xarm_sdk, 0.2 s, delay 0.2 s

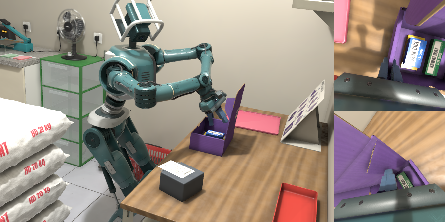R 556 -177 993, 63 9 -77, -37 -84 -40, 0. L 475 6 898, 30 -3 -95, -10 -100 0, 9. Base. Camera 690 -1715 1569, -24 91 -34, 96 28 8
right.set_servo_cartesian([555.9, -177.4, 992.7, -152.6, -29.3, -38.2])
right.set_gripper_position(0)
left.set_servo_cartesian([474.7, 6.3, 897.9, 179.7, -17.4, -5.6])
left.set_gripper_position(70)
base.move(0.0, 0.0, 0.0)

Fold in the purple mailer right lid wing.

right.set_servo_cartesian([519.0, -207.7, 992.8, -158.1, -26.6, -29.8])
left.set_servo_cartesian([474.5, 5.5, 896.0, 179.6, -17.2, -6.3])
left.set_gripper_position(2)
base.move(0.0, 0.1, 0.0)
